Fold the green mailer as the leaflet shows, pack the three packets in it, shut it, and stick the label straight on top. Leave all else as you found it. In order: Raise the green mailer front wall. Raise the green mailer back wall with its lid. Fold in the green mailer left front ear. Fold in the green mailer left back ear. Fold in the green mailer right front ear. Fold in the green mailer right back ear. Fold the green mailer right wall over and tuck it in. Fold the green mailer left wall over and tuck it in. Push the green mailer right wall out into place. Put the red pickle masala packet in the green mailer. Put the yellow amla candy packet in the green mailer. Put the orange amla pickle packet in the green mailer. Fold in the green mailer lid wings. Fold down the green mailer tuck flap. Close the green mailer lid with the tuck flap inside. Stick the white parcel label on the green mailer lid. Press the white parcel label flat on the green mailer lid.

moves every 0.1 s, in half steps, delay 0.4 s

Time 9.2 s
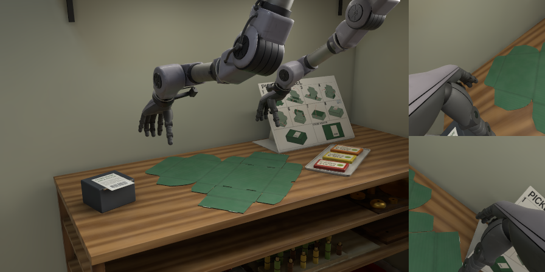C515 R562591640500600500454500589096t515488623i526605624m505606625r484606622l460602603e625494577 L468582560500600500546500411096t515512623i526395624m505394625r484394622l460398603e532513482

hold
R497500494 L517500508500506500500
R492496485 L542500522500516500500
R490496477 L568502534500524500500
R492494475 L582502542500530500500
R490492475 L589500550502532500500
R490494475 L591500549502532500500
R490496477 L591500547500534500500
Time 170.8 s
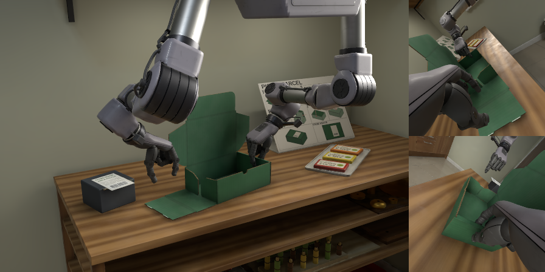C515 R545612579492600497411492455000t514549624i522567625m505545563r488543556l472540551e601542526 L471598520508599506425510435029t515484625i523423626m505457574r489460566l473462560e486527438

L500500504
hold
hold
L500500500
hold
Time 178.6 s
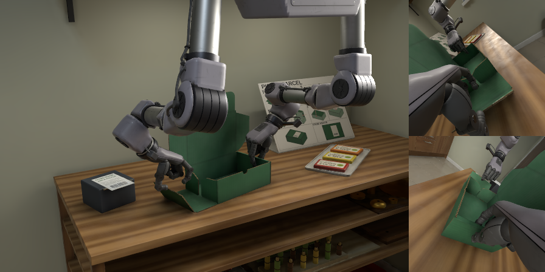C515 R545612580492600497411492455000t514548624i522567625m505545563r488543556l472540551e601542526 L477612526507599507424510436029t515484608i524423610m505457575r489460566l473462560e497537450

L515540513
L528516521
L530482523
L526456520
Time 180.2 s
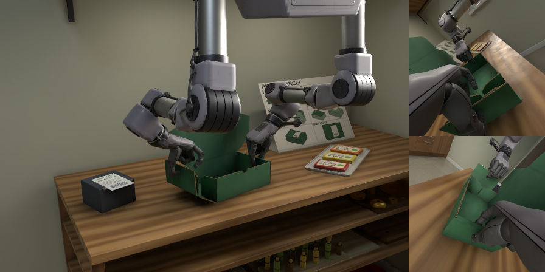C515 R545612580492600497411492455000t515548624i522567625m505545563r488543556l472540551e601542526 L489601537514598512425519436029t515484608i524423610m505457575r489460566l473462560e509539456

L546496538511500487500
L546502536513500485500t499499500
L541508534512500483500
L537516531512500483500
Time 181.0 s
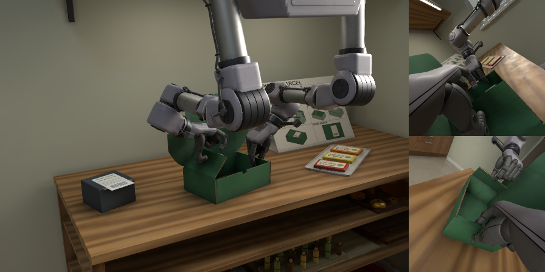C515 R545612580492600497411492455000t515548624i522567625m505545563r488543556l472540551e601542526 L509596554530592526430540441029t515484608i524423610m505457575r489460566l473462560e523541469

hold
hold
hold
L485486487502500498500t501500501
L469472475
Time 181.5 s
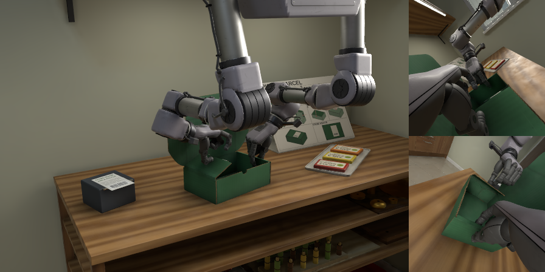C515 R545612580492600497411492455000t514548624i522567625m505545563r488543556l472540551e601542526 L511597556533590528431544442029t515484608i524423610m505457575r489460566l473462560e524541470

L461468466
L458468464
Rt503512495 L450468459t500501500
L445470455498500502500
L441474449
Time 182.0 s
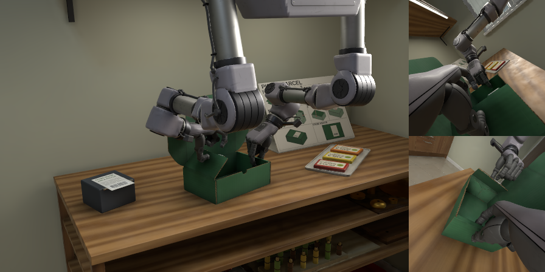C515 R545612580492600497411492455000t515549624i522567625m505545563r488543556l472540551e601542526 L506592552534590529432545442029t516484609i524423610m505457575r489460566l473462560e517541463

L439478450498500502500
L432488444496500504500
L432498444495500507500
L441502451
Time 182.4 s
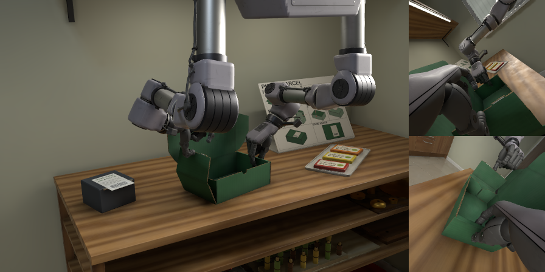C515 R545612580492600497411492455000t514549624i522567625m505545563r488543556l472540551e601542526 L495586542533590528431543442029t516484609i524423610m505457575r489460566l473462560e500536449

L456502464498500504500
L478500480498500502500
L493500493
hold
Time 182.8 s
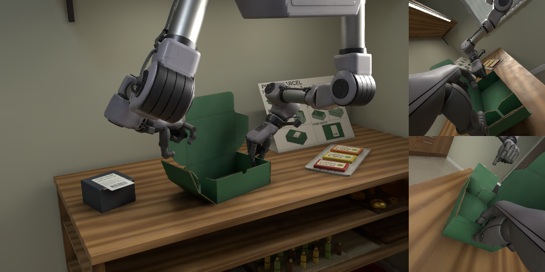C515 R545612580492600497411492455000t514548624i522567625m505545563r488543556l472540551e601542526 L481584530529592525430539441029t516484609i524423610m505457575r489460566l473462560e480524437

hold
hold
hold
L500500498
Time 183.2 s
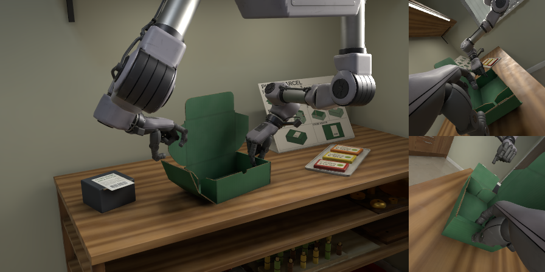C515 R545612580492600497411492455000t514548624i522567625m505545563r488543556l472540551e601542526 L478585528529593525429538440029t516484609i524423610m505457575r489460566l473462560e476521435

hold
hold
L500500498
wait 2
Lt500500501i500499502
Lt499504507i500493509
Lt499513514i501483515
Lt500523513i502478512
Lt500523507i501484505
hold
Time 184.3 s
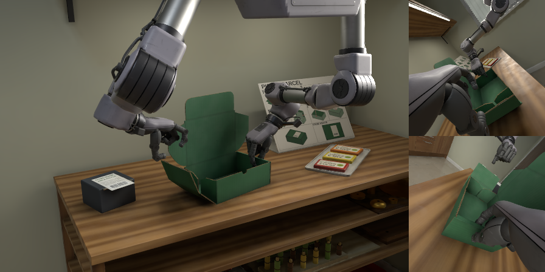C515 R545612580492600497411492455000t514548624i522567625m505545563r488543556l472540551e601542526 L478585528529593525429538440030t516485609i524422612m505457575r489460566l473462560e476521435

Li500497499
hold
Li500498499
hold
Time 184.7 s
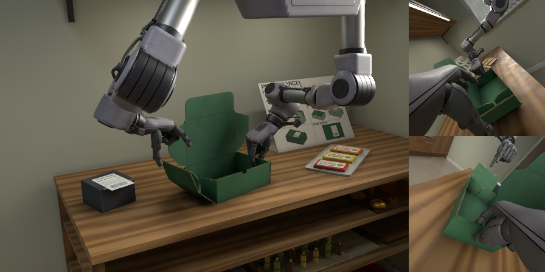C515 R545612580492600497411492455000t514548624i522567625m505545563r488543556l472540551e601542526 L478585528529593525429538440066t515509624i526398626m505457575r489460566l473462560e476521435

hold
hold
hold
hold
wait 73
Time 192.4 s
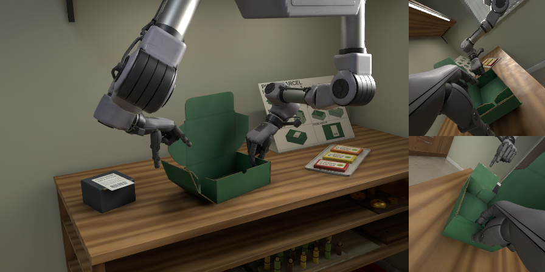C515 R545612580492600497411492455000t514548624i522567625m505545563r488543556l472540551e601542526 L478585528529593525429538440070t515512623i526398625m505457575r489460566l473462560e476521435

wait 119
Rt504513495
hold
hold
hold
hold
hold
hold
hold
hold
hold
hold
hold
hold
hold
hold
hold
hold
hold
hold
hold
hold
hold
hold
hold
hold
Rt503513495
hold
hold
hold
hold
hold
hold
hold
hold
hold
hold
hold
hold
hold
hold
hold
hold
hold
hold
hold
hold
hold
hold
hold
hold
hold
hold
hold
hold
hold
hold
hold
hold
hold
hold
hold
hold
hold
hold
hold
hold
hold
hold
hold
hold
hold
hold
hold
hold
hold
hold
hold
L491504485498500502500t500494501i500501500
L479508470t500490501i499504500
L472510464498500502500t500488501i499507500
L473512466496500502500t500489500i499507499
L479518472t500489500
L484526477498500502500t500489500i500506499
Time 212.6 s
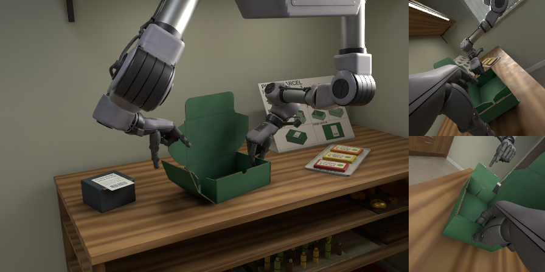C515 R545612580492600497411492455000t514549624i522567625m505545563r488543556l472540551e601542526 L476585525528593524429537440062t515506624i525402627m505457575r489460566l473462560e473518433

L493532487t500489500i499507500
R500506498 L497534494t500494500i499510500
L500534500t500496500i499510500
R500508498 L502534502t500498500i499510500
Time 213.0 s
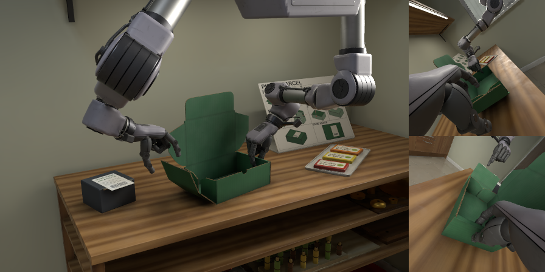C515 R545612580492600497411492455000t514548624i522567625m505545563r488543556l472540551e601542526 L471589518526594522428535439044t515492624i524410626m505457575r489460566l473462560e470515431

L507530505i500505500
L513524511t500498500i500504500
L528516521t500497500
L543508534t500499500i500503500m500500499
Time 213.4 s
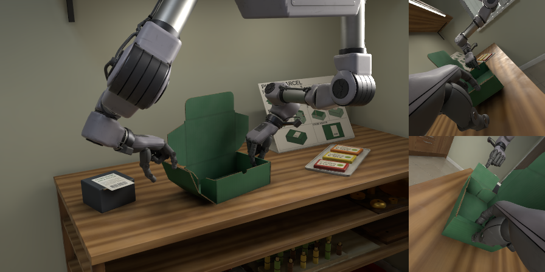C515 R545612580492600497411492455000t514549624i522567625m505545563r488543556l472540551e601542526 L471597518526594522428534439031t515485624i523422626m505457575r489460566l473462560e475521435

L548500540t500494500i499507499m500500498r500500498l500500499
L548496540500500500500t500498500i500499500m500500499r500500499l500500499
L546494538502500498500t500499500m500500501l500501500
L548492538i501495500m500500501r500500501l500500501
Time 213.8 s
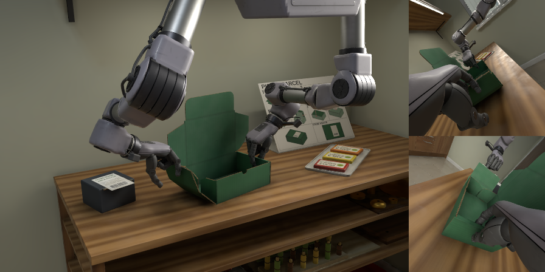C515 R545612580492600497411492455000t514549624i522567625m505545563r488543556l472540551e601542526 L477601523526594522428534439026t515483624i523426626m505457575r489460566l473462560e483527439

L546492536502500498500i500497500
L546494538
L539502534498500502500i500498500
R500510498 L537512531493500509500
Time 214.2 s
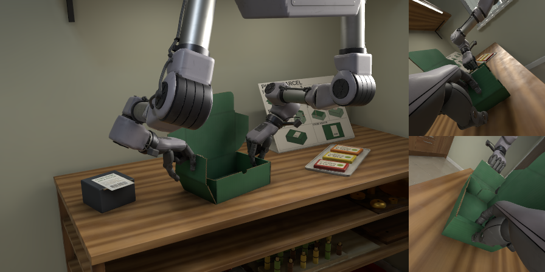C515 R545612580492600497411492455000t514548624i522567625m505545563r488543556l472540551e601542526 L487600531527593523429535440024t515481624i523426625m505457574r489460566l473463560e495534445

L531522525487500515500
L524528520484500520500i500497501
L517532512486500517500i501495501
L511532507489500513500
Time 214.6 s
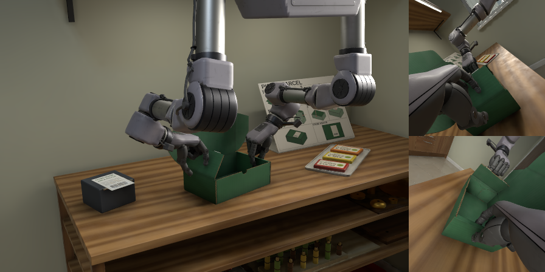C515 R545613580492600497411492455000t514548624i522567625m505545563r488543556l472540551e601542526 L496600539525594521428533439024t515481624i523427625m505457574r489460566l473462560e509539454

L504524500i500497501
hold
L498502498
Li500501500
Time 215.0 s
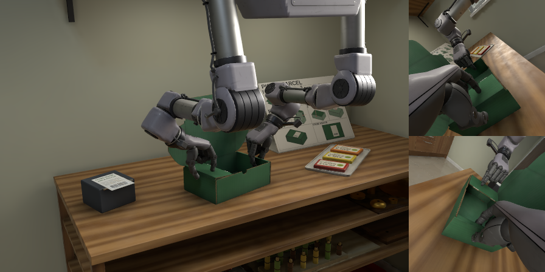C515 R545613580492600497411491455000t514548624i522567625m505545563r488543556l472540551e601542526 L500606542514598512425519436026t515481624i523424625m505457574r489460566l473462560e521541464

L498504498i500502500
L493518495i500503500
L491528493
L491522493i500503500
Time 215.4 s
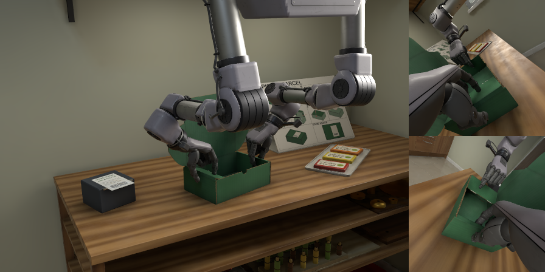C515 R545613580492600497411491455000t514548624i522567625m505545563r488543556l472540551e601542526 L500607542514598511425518436026t515481624i523422626m505457574r489460566l473462560e522541465

hold
Li500503499
Li500504499
L498502498498500502500t500499500i500503499
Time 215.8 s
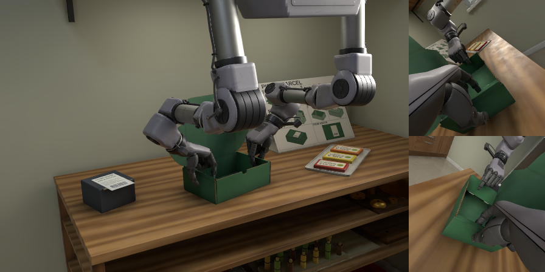C515 R545613580492600497411491455000t514549624i522567625m505545563r488543556l472540551e601542526 L499611541514598511425518436026t515481624i523424626m505457574r489460566l473462560e520541465

L500504498493500509500t500496500i500501500
L502506500489500513500i500501500
L502506500487500515500t500496500i500500501
L500506498489500513500t500497500i500500501
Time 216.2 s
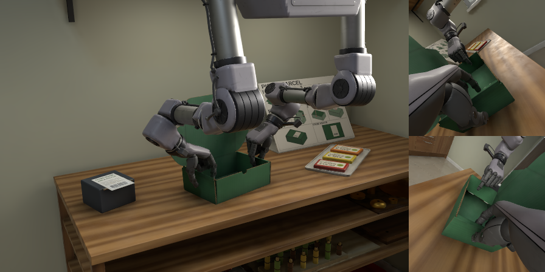C515 R545613580492600497411491455000t514549624i522567625m505545563r488543556l472540551e601542526 L499611541513599511425517436026t515481624i523423626m505456574r489460566l473462560e520541465

L500506498493500509500t500497500i500501500
Lt500497500i500501499
Lt500497500
Lt500497500
